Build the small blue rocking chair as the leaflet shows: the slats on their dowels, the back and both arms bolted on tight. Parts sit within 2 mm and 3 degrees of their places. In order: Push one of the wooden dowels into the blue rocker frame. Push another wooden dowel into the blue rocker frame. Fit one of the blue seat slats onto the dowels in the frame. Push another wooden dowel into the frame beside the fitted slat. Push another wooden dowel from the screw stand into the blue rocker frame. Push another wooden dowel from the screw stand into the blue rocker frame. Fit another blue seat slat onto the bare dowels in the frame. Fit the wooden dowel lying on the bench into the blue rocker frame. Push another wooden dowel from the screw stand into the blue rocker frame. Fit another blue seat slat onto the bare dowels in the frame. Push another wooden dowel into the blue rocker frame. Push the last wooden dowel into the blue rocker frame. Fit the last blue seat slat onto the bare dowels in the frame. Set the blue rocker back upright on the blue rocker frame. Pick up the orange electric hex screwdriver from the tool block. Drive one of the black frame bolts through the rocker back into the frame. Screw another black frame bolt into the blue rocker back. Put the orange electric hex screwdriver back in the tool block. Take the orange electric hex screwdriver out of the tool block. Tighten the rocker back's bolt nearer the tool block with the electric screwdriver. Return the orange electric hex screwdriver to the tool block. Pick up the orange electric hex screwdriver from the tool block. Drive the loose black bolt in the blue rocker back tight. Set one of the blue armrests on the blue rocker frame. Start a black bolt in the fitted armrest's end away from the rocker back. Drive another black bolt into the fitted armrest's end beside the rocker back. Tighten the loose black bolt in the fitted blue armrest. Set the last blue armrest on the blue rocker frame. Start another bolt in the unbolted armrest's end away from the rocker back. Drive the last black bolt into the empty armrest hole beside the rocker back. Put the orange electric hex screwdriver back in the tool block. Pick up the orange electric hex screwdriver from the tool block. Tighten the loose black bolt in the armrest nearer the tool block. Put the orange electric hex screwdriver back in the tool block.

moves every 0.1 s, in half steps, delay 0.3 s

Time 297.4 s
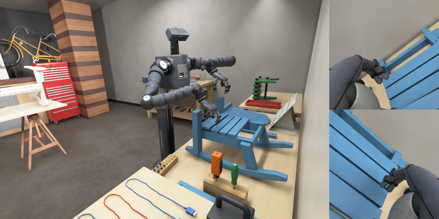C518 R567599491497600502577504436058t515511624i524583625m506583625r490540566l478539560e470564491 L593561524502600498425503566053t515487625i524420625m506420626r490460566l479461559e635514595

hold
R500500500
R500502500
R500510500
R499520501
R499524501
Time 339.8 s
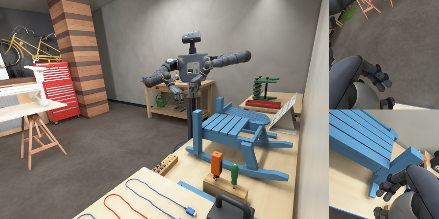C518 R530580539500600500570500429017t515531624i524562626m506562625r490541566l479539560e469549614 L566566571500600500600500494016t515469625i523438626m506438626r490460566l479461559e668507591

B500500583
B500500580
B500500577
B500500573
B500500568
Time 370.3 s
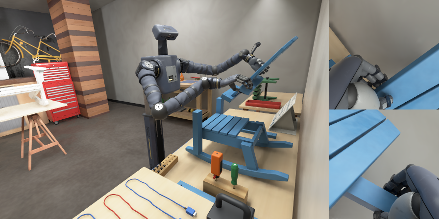C518 R605547458572560465548420464025t513526624i517565625m502566625r486566622l472562609e488567454 L660526516476516404423437509011t514464623i521438625m504439625r487437622l473436609e613536628

R494540503e500544500 L494540503e500542500
R493534504e501542501 L494532503e501540499
R493530504e501540499 L494528503e501538499
R493526504e503538497 L494526503e501536499
R494516503e506530494 L494516503e503530497
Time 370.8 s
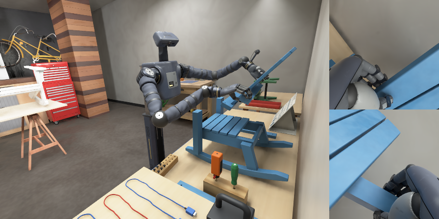C518 R605560457572560465548420464025t513526624i517565625m502566625r486566622l472562609e487579455 L660539516476516404423437509011t514464623i521438625m504439625r487437622l473436609e613548628

hold
hold
L493488504
hold
hold
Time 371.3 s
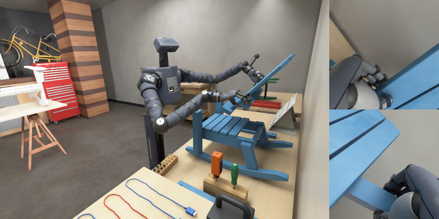C518 R605565457572560465548420464025t513526624i517565625m502566625r486566622l472562609e488585454 L660544516476516404423437509011t514464623i521438625m504439625r487437622l473436609e614554628

R497490486496502493500 L496486487494498494500
R500486469490502484500 L494480475489500486500
R500482455486502480500 L491472460484500482500
R503480449483504477500 L491470458483500480500
R503476446482504476500 L491470455482500479500
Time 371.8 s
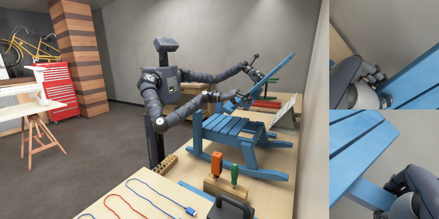C518 R606564454575555463544417466025t513526624i517565625m502566625r486566622l472562609e487586454 L660542514476514404420441512011t514464623i521438625m504439625r487437622l473436609e614555626

R504478448482502476500 L493472456482500479500
R506480449483502475500e501520518 L493476456482500479500
R504490450484504476500e509524525 L493484459482500479500
R503512458486504480500e510528533 L493508465484500482500
R501536467487502484500e507526530 L493532473487500487500
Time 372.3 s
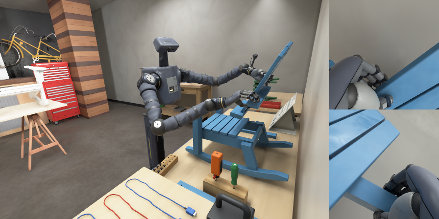C518 R609559439583532455525405480025t513526624i517564625m502566625r486566622l472562609e485591457 L659537501476503403410461521011t514464623i521439625m504439625r487438622l473436609e614560618

R499550484 L494546486492498494500
R496548496497500494500 L496546496496498499500
R494546503 L494544503
R493544504 L493542504
R493540504 L496540504
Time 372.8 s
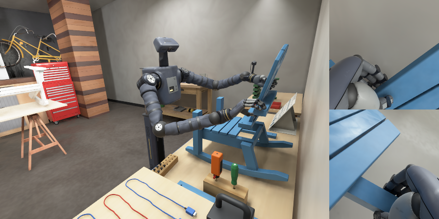C518 R610569431586519452515402488025t513526624i517565625m502566625r486566622l472562609e486596463 L659546494475497403407473525011t514465623i521439625m504439625r487438621l473436609e612567615

R494532503 L497532503
R494516503 L496516501
hold
R494492506
hold
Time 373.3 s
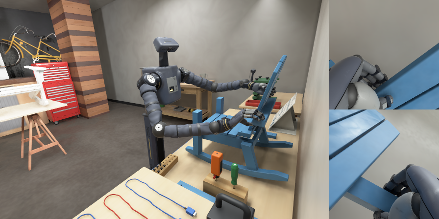C518 R610580431586518452514402488025t513525624i517564625m502566625r486566622l472562609e485597464 L659558494475497403407474525011t514465624i521439625m504439625r487438621l473436609e610572616

R496494504 L496492504
R494500506499504499500 L497500503497500500500
R490506507497504497500 L499508501496502499500e501496501
R490508507 L499508501e501496501
R494506506500502497500 L497502503
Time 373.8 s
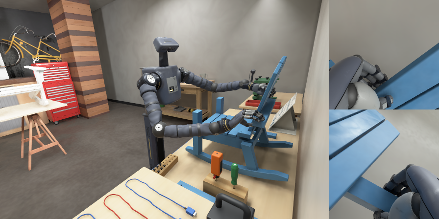C518 R610581431585518451514402489025t513526624i517565625m502566625r486566622l472562609e485597464 L659558494474497403407474526011t514465624i521439625m504439625r487438621l473436609e610572616

R496502504 L497500503
R496502504 L497502503
hold
hold
R494496503
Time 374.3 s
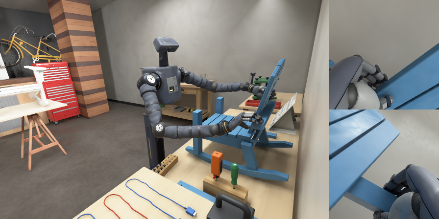C518 R609584431585516449512401489025t513526624i517565625m502566625r486566622l472562609e485598465 L659561494473496404407475527011t514465624i521439625m504439625r487438621l473436609e610571616

L496494501
R496500501499500499500t504534487i503479493m501492497r500495499 Lt513465482i499524489m500513493r501506498l499503500
Rt501512497i501493498m500497499r500498500 L496494504t512472487i499520491m500511494r501505498
Rt500499500i499501500m500501500r500501500l500501500 Lt510480492i501516494m500508496r501504499l499502500
Rt500498500i499502500m500502500r500502500l500503500 L494496503t508486495i504513496m501506498r501503499
Rt500497500i499503500m500503500r500503499l500504500 Lt505488496i500510496m501505498r500502499
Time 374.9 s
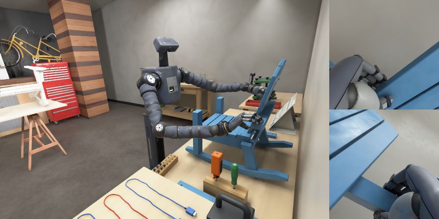C518 R609584431585516449512401490025t513526624i519565625m502566626r486566622l472562609e486597465 L659561495473496404407476527011t515465624i517439625m503439625r487438621l471437609e610571617

Rt500497500i499504500m500504500r500504500l500505500 Lt504490497i499508497m501504499
Rt501489500i500512500m501511500r501511499l500513501 Lt503492498i500507498
R496498501t501484500i502519500m501518500r501517500l499523501 Lt503493498i500507498m500503499r500501500
R496498501503500503500t502478500i503524500m502523500r501524499l498524499 Li500506498l501502500
R499494499510502513500t501477500i503524500m501525500r501524500l500523494 Lt503494498
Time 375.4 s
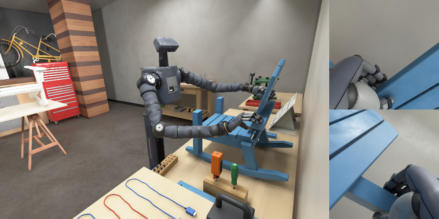C518 R609584432585516449512401490037t513520624i517572625m502572626r486572622l472569609e486597465 L659561495474495404407475527013t515466624i520438625m504439626r487438621l472436609e610572617

R500490497517504525500t501481499m501519499r501517500l502514494 Lt502494499
R500486497520502528500i501509499r500510500e499512516 Lt502495499r501502499
R499486499518502527500i501503499r500505500l500507496e500494492
R500486497517502528500e501470462 Li500505499
R503490497520502531500e504450445 Lr500501500
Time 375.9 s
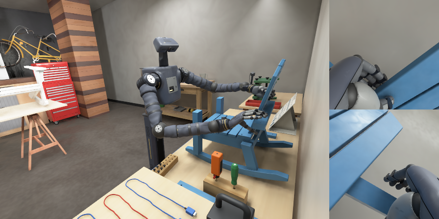C518 R610584431580533451526406479096t515490624i520602625m504604625r488602622l473598606e485600468 L659561495474495404407475527014t515467624i521438625m504439626r487438622l472436610e610572617

R503492497521502532500 Lt502495499l502502499
R501492496523504534500
R501492496523504534500 Lm500503499
R503490497524502532500 Ll502500500
R504490496523502531500
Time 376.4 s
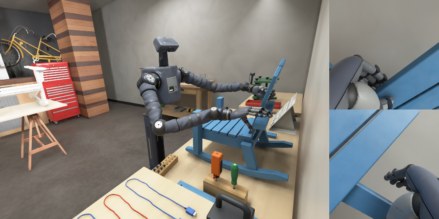C518 R610582431566562457549422462096t515489623i521604625m504605625r488605622l473600605e487588456 L659561495474495404407475526014t515467624i521438625m504439626r487438622l472436609e610572617

R504490496523502531500
R504492496521502532500
R504492496521502532500
R503492494523504531500 Ll500500499
R504490496523504531500e547448499
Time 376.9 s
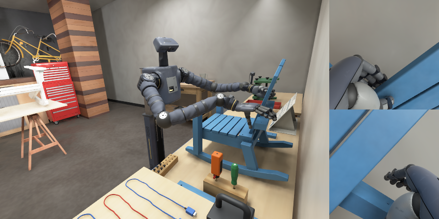C518 R611581430543586471568448448096t515489623i521604625m504605625r488605622l473600604e496575450 L659561495474495404407475526014t515467624i521438625m503438626r487438622l473435609e610572617

R506490494521502532500
R506492494521502532500
R504494496523504531500 Ll500499500
R506492494521504530500
R501500496516502521500
